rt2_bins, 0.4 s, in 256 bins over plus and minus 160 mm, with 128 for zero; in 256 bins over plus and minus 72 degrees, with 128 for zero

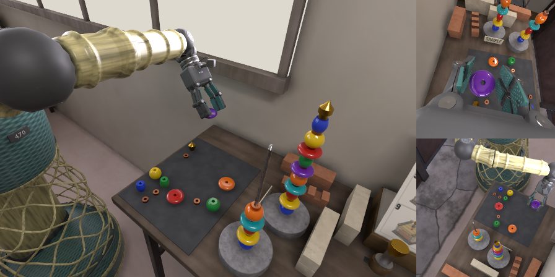R 702 296 221, 59 -29 -76, -44 -90 0, 55. Camera 895 -329 605, -24 75 -61, 94 33 3

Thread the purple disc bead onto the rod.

0 135 110 203 128 128 128 144
